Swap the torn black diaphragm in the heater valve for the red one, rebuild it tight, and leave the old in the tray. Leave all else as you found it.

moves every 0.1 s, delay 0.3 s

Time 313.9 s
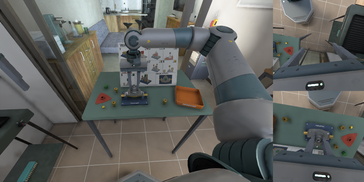C543 R500597356500600500400500495031e584533353 L384564310500600500407500462128e352510232

R500472499
R501467500e497483496
R504466500e500483495
R515472503e511487493
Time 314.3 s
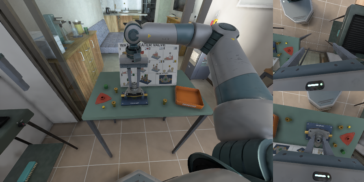C543 R500591356500600500400500495031e584530353 L384564310500600500407500462128e352510232

R528480506
R545490510
R557497513
R565505515
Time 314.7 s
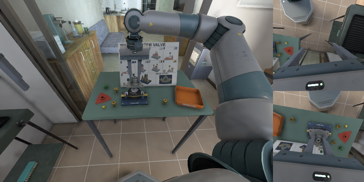C543 R503582357500600500400500495031e587526351 L384564310500600500407500462128e353510232

R567511515e556519479
R565520515e553522478
R561528514e549525478
R553539512e543528480
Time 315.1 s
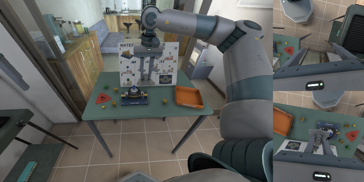C543 R521583362500600500400500495031e603530345 L384564310500600500407500462128e352510232

R543548510e536530483
R529554506e524528489
R517554503e515526494
R508546500e507519498
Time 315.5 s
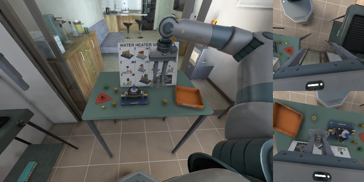C543 R538593366500600500400500495031e618538339 L384564310500600500407500462128e352510232

R503536499
R501524499
R500516499
R500510499
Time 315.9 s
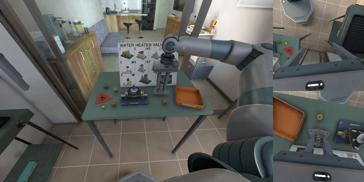C543 R542609367500600500400500495031e622545337 L384564310500600500407500462128e352510232

R500506499
hold
hold
hold
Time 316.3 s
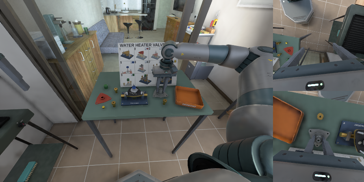C543 R542614367500600500400500495031e622547337 L384564310500600500407500462128e352510232

R500500499500500500514
hold
hold
hold
R500495499
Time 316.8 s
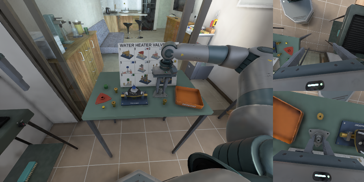C543 R542614367500600500400500495045e622547337 L384564310500600500407500462128e352510232

R500487499
R499475499
R497464498
R489456496501500500475
R476454493e478478512
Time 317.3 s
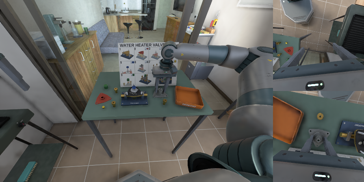C543 R542613367500600500400500495045e622546337 L384564310500600500407500462128e352510232

R461457489500500500500e467474518
R449463487e456473523
R442470484e449476525
R438476483e446476524
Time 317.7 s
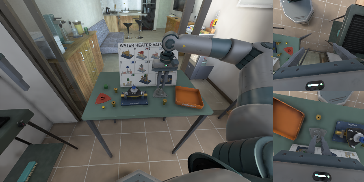C543 R538600366500600501400500495020e617540340 L384564310500600500407500462128e352510232

R437482482
R436486482
R442491483
R451496486
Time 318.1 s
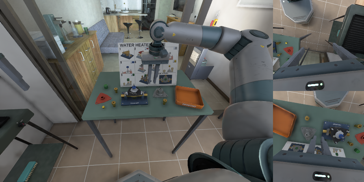C543 R521591362500600500400500495020e601532347 L384564310500600500407500462128e352510232

R465503490
R480511494
R492515497
R498516499
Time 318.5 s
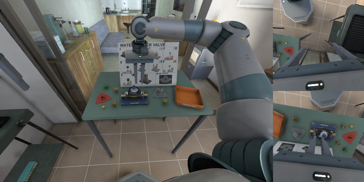C543 R503588357501600500400501495020e586529352 L384564310500600500407500462128e352510232

R501513499
hold
hold
hold
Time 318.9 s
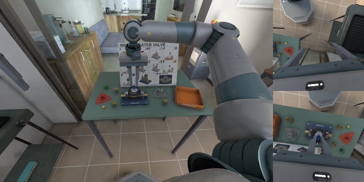C543 R499593356500600500400500495020e584531353 L384564310500600500407500462128e352510232

hold
R500499499500500500480
hold
hold
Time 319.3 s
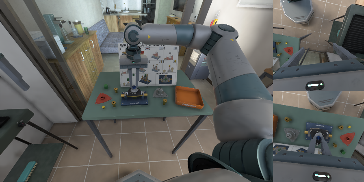C543 R500594356500600500400500495020e584532353 L384564310500600500407500462128e352510232

hold
hold
hold
R501494499
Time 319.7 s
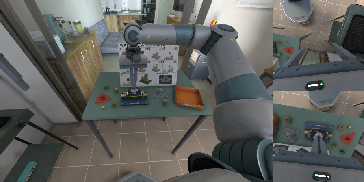C543 R499594356500600500400500495004e584532353 L384564310500600500407500462128e352510232

R502488499e500492498
R504480498
R510474496
R525475490
R540481485
R554493480
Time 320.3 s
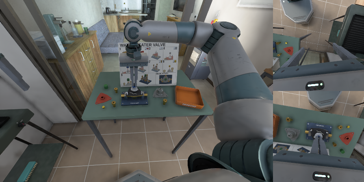C543 R500590356500600500400500495004e585529352 L384564310500600500407500462128e352510232

R560507477
R560522477e557517478
R554535479
R543545483
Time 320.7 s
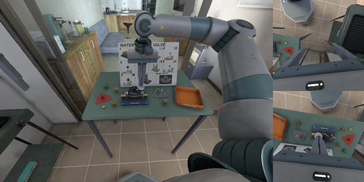C543 R514586351500600500400500495004e598529347 L384564310500600500407500462128e352510232

R531549487
R519545492
R510537495
R504526497
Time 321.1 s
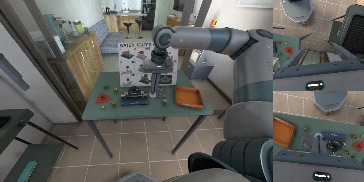C543 R528598345500600500400500495004e613537342 L384564310500600500407500462128e352510232

R502517498
R501510499
R500506499
hold
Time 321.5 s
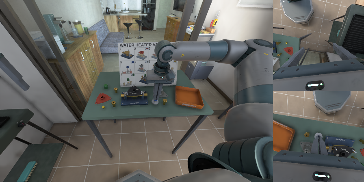C543 R531608344500600500400500495004e616542341 L384564310500600500407500462128e352510232

hold
hold
R500501499500500500517
hold
hold
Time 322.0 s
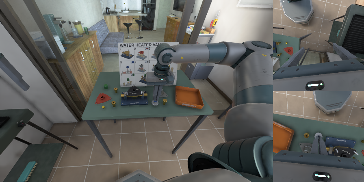C543 R531610344500600500400500495004e616543341 L384564310500600500407500462128e352510232

hold
R501494499
R501485499
R497475500e498485500
R492467502
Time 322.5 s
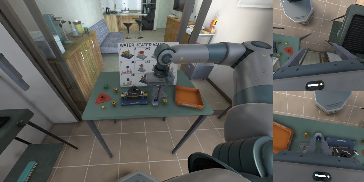C543 R531610344500600500400500495021e616543341 L384564310500600500407500462128e352510232

R480465507500500500519
R464466513
R450473518
R439481521
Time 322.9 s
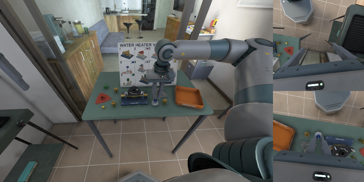C543 R530603345500600500400500495022e613538342 L384564310500600500407500462128e352510232

R438492522
R441503521e440496522
R453512517e454500516
R469519511
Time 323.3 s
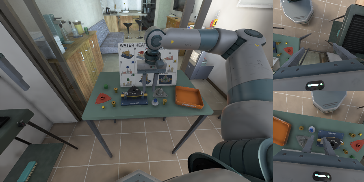C543 R515595351501600499400501495040e597533349 L384564310500600500407500462128e352510232

R483521506
R494520502501500501500
R498514500
R500508499
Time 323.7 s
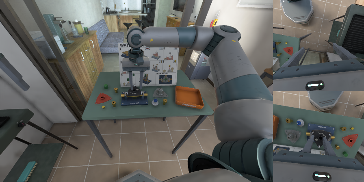C543 R501599356501600499400501495040e585534353 L384564310500600500407500462128e353510232

R501504499
hold
hold
hold
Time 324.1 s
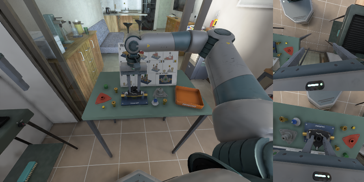C543 R499603356500600500400500495040e584536354 L384564310500600500407500462128e352510232

R501499499500500500482
hold
hold
hold
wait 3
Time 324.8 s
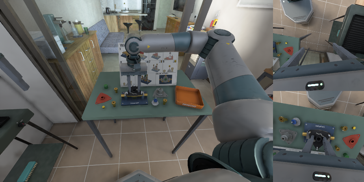C543 R500604356500600500400500495040e585536354 L384564310500600500407500462128e352510232

hold
R500494499500500500494
R500488499
R500483499
R501481499
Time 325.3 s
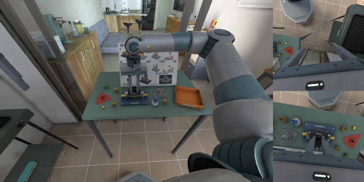C543 R500603356500600500400500495027e585536354 L384564310500600500407500462128e352510232

R504479499
R509479500
R524482500
R540486500
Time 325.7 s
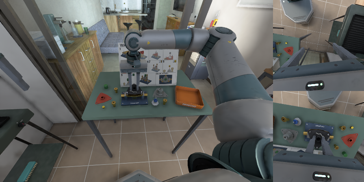C543 R500598356500600500400500495027e585534353 L384564310500600500407500462128e352510232

R557490500e553502481
R568493501
R574496501
R576498501
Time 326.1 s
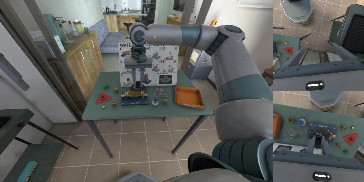C543 R509593356500600500400500495027e594533350 L384564310500600500407500462128e352510232

R576500501
R576502501e563517460
R576504500
R576506500
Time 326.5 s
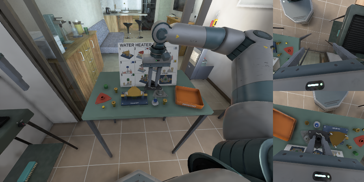C543 R532592357499600500400499495027e615537340 L384564310500600500407500462128e352510232

R575509500
R574514500
R571521500
R566528500
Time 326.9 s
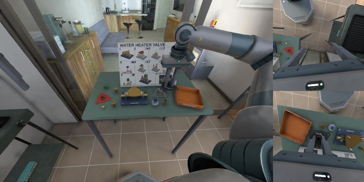C543 R555594358499600500400499495027e633543326 L384564310500600500407500462128e352510232

R551536500
R534541499
R518541499
R508536499
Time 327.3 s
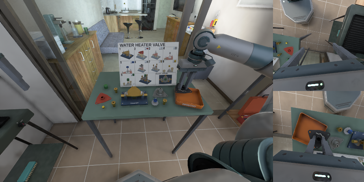C543 R576602358499600500400499495027e646551312 L384564310500600500407500462128e352510232

R502528499
R500519499
R500512499
R500507499
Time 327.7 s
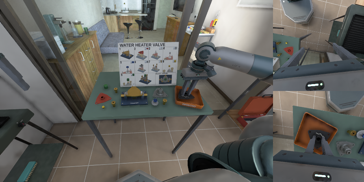C543 R581615358500600500400500495027e649554308 L384564310500600500407500462128e352510232

hold
hold
hold
R500499499
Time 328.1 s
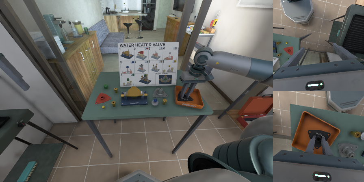C543 R581618358500600500400500495027e649555307 L384564310500600500407500462128e352510232

hold
hold
hold
R500499499500500500514
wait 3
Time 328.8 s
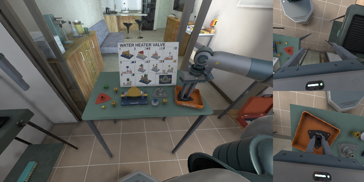C543 R581618358500600500400500495027e649555307 L384564310500600500407500462128e352510232

hold
R500493499
R499484499
R497471499500498500500
R494460499500497500504
R482456499500496500500
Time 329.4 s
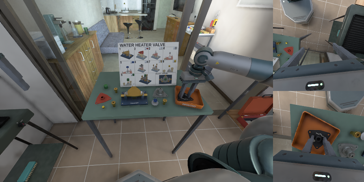C543 R581617358500600500400500495041e649555307 L384564310500600500407500462128e352510232

R467456498500495500500
R451463498500495500500
R440470498500495500500e463479546
R433478498500495500500e457479549
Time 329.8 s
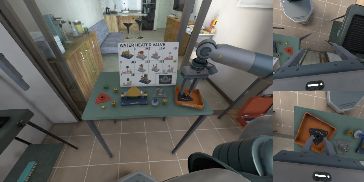C543 R578606358500600500400500492045e646552312 L384564310500600500407500462128e352510232

R429483497500495500500e453479549
R428488497500495500500e448479548
R428491497500495500500
R428494497500495500500
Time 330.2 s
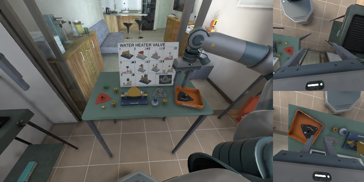C543 R560597358500600500401500486045e634546326 L384564310500600500407500462128e352510232

R427496497500495501500
R427498497500495501500
R427499497500495501500e436488534
R427500497500495501500
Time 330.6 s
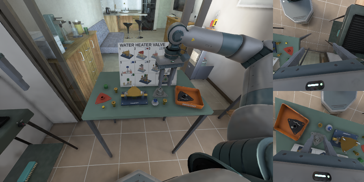C543 R538594358501600500402501481045e616540340 L384564310500600500407500462128e352510232

R427502497500495501500
R428503497501495501500
R428505498501495501500
R428506498501495501500e428498517
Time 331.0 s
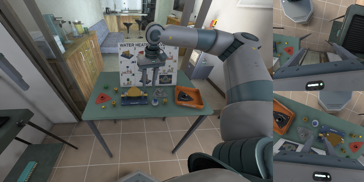C543 R515594357501600500403500476045e596536350 L384564310500600500407500462128e352510232

R428507498500495501500e428498513
R428509497500495501500
R429511497500494501500
R430513498501494500500
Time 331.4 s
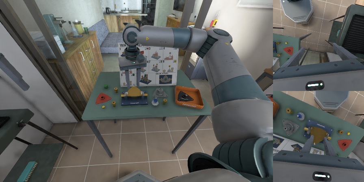C543 R493596357500600500404500471045e574535356 L384564310500600500407500462128e352510232

R431515498501495500500
R434518498501495501500
R439521498501495501500
R452522498500495501500
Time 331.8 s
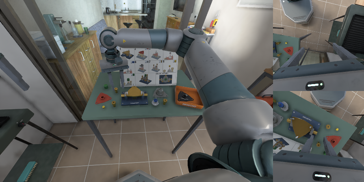C543 R470599356501600500406501465045e552537358 L384564310500600500407500462128e352510232

R466521499501495501500
R481518499500495501500
R492515500501495501500
R498510500
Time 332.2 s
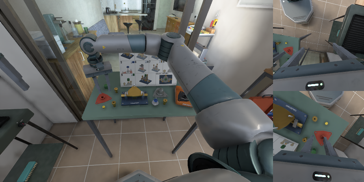C543 R452606356501600500408501460045e536541356 L384564310500600500407500462128e353510232

R500507500
hold
hold
hold
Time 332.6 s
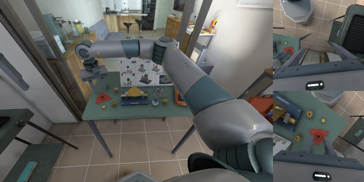C543 R448610356500600500410500456045e533544356 L384564310500600500407500462128e353510232

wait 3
R502499500
R503499500
hold
hold
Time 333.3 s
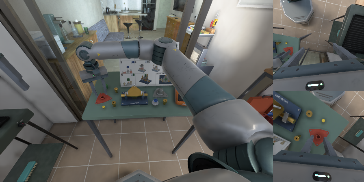C543 R448611356500600500410500456045e533544356 L384564310500600500407500462128e353510232

hold
hold
R501507499e498503500
R500515500e498507500
R500520500499500500500
